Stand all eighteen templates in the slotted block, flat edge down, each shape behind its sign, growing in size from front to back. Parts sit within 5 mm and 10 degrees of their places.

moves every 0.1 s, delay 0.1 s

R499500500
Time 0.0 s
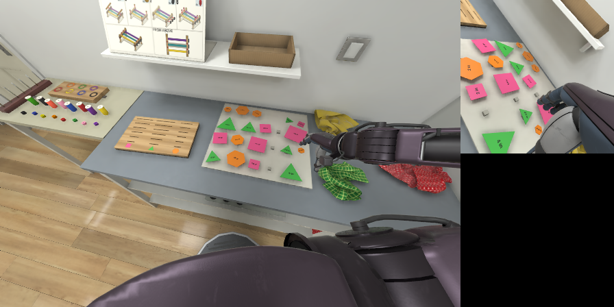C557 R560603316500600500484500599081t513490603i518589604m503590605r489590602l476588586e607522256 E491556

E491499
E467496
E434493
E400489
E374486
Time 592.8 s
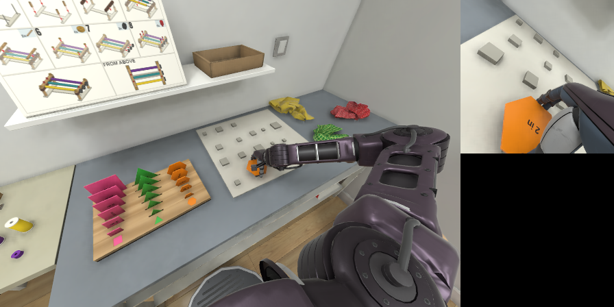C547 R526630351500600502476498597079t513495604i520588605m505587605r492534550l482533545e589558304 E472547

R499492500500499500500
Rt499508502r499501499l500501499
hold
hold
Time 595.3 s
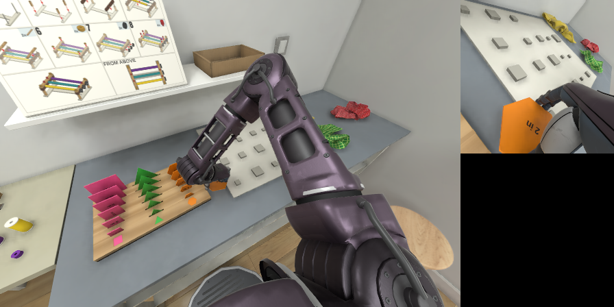C547 R483625328491600503572504569079t513494604i520586605m505586605r491535548l482535544e517534326 E472547

R483511477500516502500e468504491
R488509482500512501500
R491507487500508501500
R495504493
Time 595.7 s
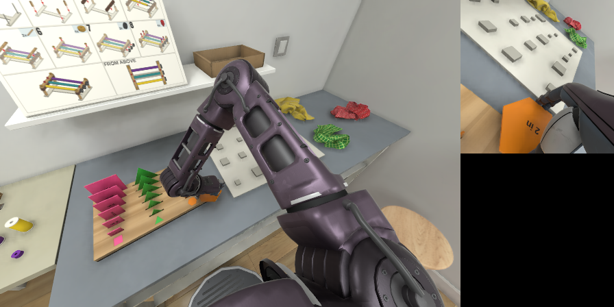C547 R477629320490599506585506552079t513494604i520586605m505586605r491535548l482535544e503536322 E472547

hold
hold
hold
R499503498499499501500
R497506497498498501500
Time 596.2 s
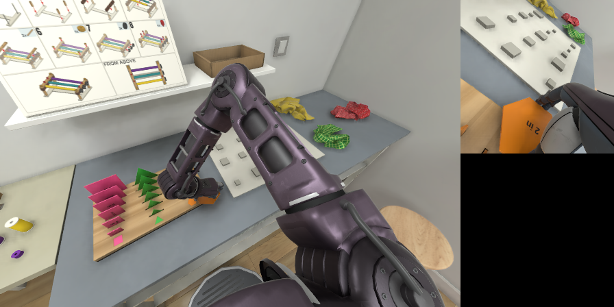C547 R476630319489599506586506551079t513494604i520586605m505586605r491535548l482535544e501537322 E472547

R497507497
R498505498
R500503498
R500502499
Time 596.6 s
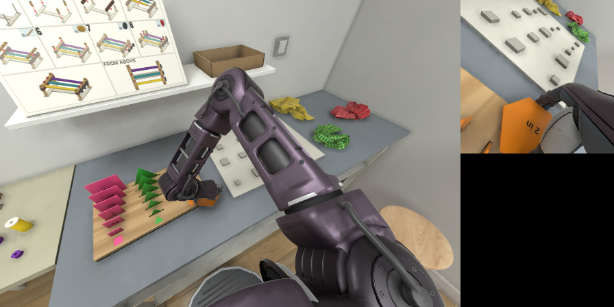C547 R476633318489599504585508552079t513494604i520586605m505586605r491535548l482535544e501539322 E472547

hold
hold
hold
R499500499500500501500t500507501m500496501
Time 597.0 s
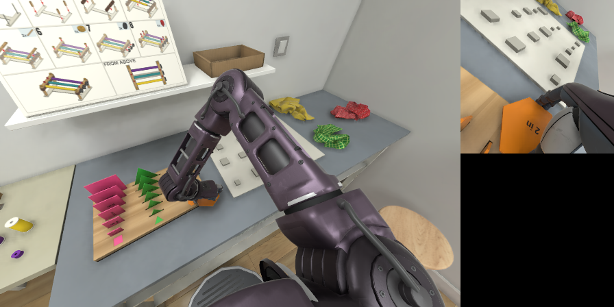C547 R476633318488599504585508552079t513494604i520586605m505586605r491535548l482535544e501539322 E472547

Rt500503500i500498500m500498500
R499499499t500499500i500501500m500501500
Rt500496500i500502499m500503500
R500496499499500501500t500495499m500503500
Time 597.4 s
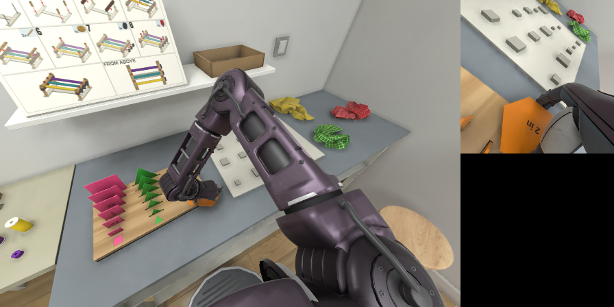C547 R475633318488599503585509552081t513493604i520588605m505587605r491535548l482535544e501539322 E472547

R502493500498500502500t500501500i500499500m500499500
R506492503497500504500t500499500i500500501m500499500r500500501l500500501
R509493505495499506500t500504501i500496501m500495500r500498508l500498506
R510495506494499507500r500499505l500499504
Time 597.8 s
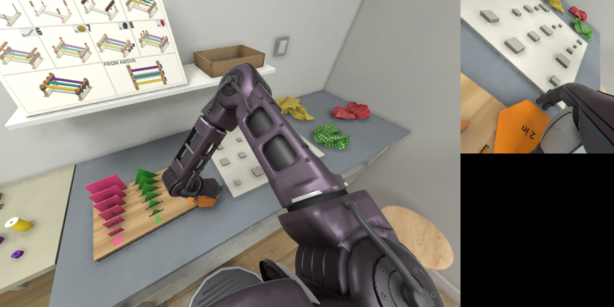C547 R477631319484599500584514552081t513491604i520588605m505588605r491535549l482535544e505537323 E472547

R509496505494499507500t500506501i500495500m500495500r500499506l501499505
R506497503495500507500i500500499
R504497501495499507500t500505500m500495500
R503498501495499507500i500503498
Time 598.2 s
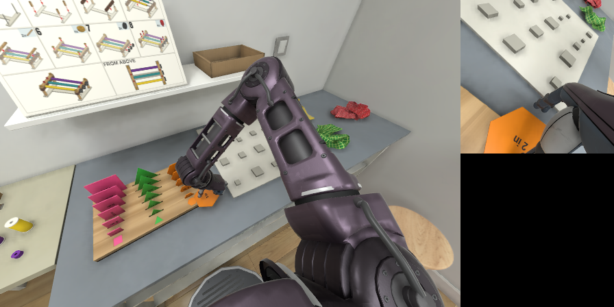C547 R480629321474596492582526551072t513497605i520580607m505583605r491534555l482533550e516536326 E472547

R504498502495499507500t500504500i500497498m500495500e529504505
R504498503495499507500t500503500i500505498m500498500e531509505
R504499502494500507500t500508500i500502499m500496500r500500498l500500498e531509504
R504500502494500507500t500504500i500500499m500496500r500500499l500499500e528509502
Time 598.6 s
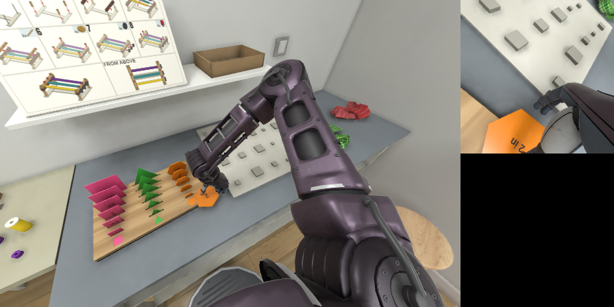C547 R481628322465592485578538550065t513501605i520580606m505578605r491534556l482533550e526537328 E472547

R504500502495500507500t500505500i500490500m500495501l500499500e527508501
R504499502495499507500m500495500r500500501l500500501e527510500
R504500502495499507500t500505500i500502500m500498500e529511500
R504501502494499507500i500498500m500496500e528513499
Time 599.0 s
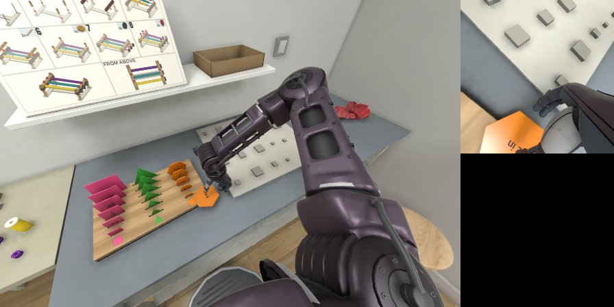C547 R482628323456587477573549547053t513507605i520573606m505572605r492534555l482532550e537540328 E472547

R504501502494500507500t499504500i500494499m500495500e525512498
R503501501494500507500t500504500i500491499e524511497
R503501501495500507500t500503500i500502500m500498500
R503503501495500507500t500509499i500501500m500496499r500500499l500500499e521513496
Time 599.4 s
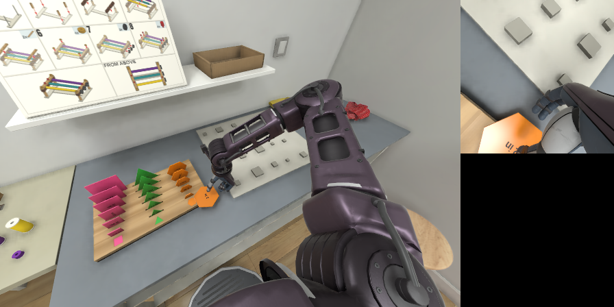C547 R484629324448580470568560543044t513512605i520568605m505567605r492534556l482533550e547546328 E472547

R503504502495500507500t500504500i500495500m500495500r501500500l501500500
R502506501496500504500t500504500i500489500r500500501
R501506500i500495500m500496500r500500501
Ri500495500
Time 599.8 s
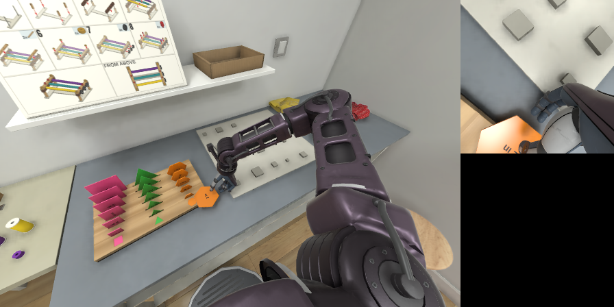C547 R484631324443574465563567539033t513517604i520563605m505563605r492534556l483533550e553550326 E472547

Rt500504500i500499500r500500499l500500499
Rt500499500i500499500m500501500l499500500
Rt500505499i500497500m500497500l500500499
Rt500499500i500499500m500500501l500500501
R497502499500499500500t500504500i500495500m500496500
R494505497499498500500i500495500m500495500
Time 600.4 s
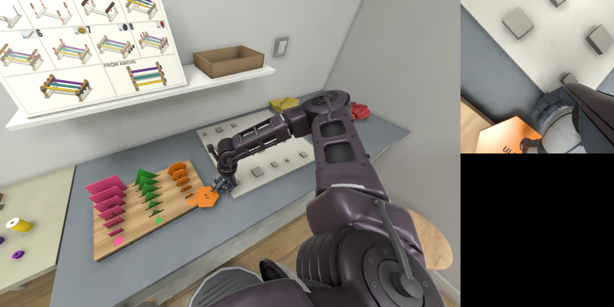C547 R485632324443574465563567539027t513520604i520560605m505560605r492534555l482533550e553551326 E472547

R492507495t500501500i500499500m500499500
R491507494t500505499i500497499m500497499l500500499
R491504495t500502500i500499500m500499500
R493502495t500505499i500496499m500497499
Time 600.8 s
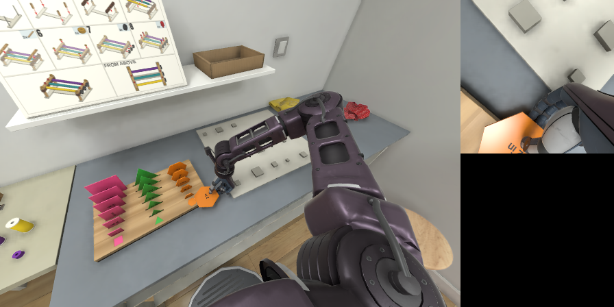C547 R482634323443574464562567540022t513522604i520557605m505557605r492534555l482533550e550552327 E472547

R495501496t501509498i500495499m500495499r500500498l500500498
Rt500498500i500501500m500501500r500500501l500500501
Rt500502500i500499500m500499500r500501500l501500500
Rt499495501i500498501m500497501r500500501l500500501
